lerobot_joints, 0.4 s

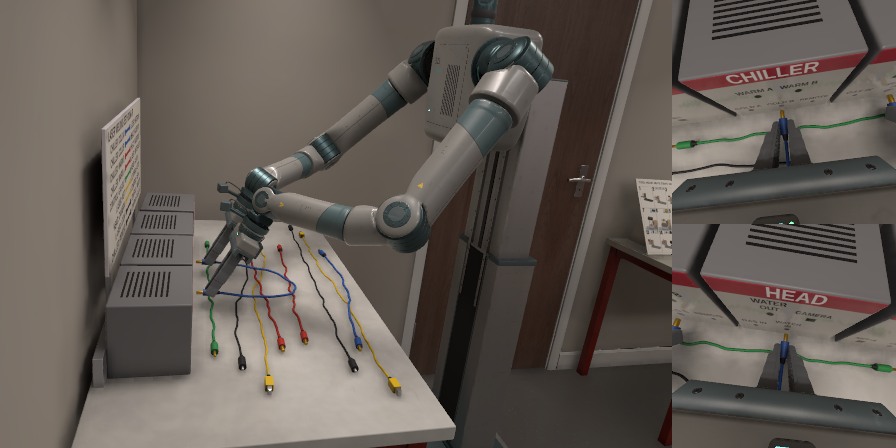R joints 40 19 -65 79 19 -67 57, 707 -105 44, 50 0 -87, 1 -100 0, 14. L joints 35 15 -55 79 13 -70 51, 707 95 45, 50 0 -87, 1 -100 0, 14. Torso joints 916. Base. Camera 754 1286 598, -26 -92 -29, -96 24 11
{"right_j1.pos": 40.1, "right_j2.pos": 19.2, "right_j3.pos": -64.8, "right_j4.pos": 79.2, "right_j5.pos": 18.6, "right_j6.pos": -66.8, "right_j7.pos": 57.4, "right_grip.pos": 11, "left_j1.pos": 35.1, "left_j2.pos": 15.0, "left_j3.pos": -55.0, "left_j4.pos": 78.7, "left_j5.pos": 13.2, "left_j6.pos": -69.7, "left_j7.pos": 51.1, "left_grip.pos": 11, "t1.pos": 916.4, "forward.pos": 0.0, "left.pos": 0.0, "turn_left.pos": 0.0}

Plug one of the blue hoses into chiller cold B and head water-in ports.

{"right_j1.pos": 41.8, "right_j2.pos": 17.5, "right_j3.pos": -64.3, "right_j4.pos": 74.3, "right_j5.pos": 20.0, "right_j6.pos": -64.7, "right_j7.pos": 55.2, "right_grip.pos": 0, "left_j1.pos": 37.0, "left_j2.pos": 13.6, "left_j3.pos": -54.5, "left_j4.pos": 74.1, "left_j5.pos": 14.3, "left_j6.pos": -67.7, "left_j7.pos": 49.4, "left_grip.pos": 0, "t1.pos": 916.4, "forward.pos": 0.0, "left.pos": -0.1, "turn_left.pos": 0.0}
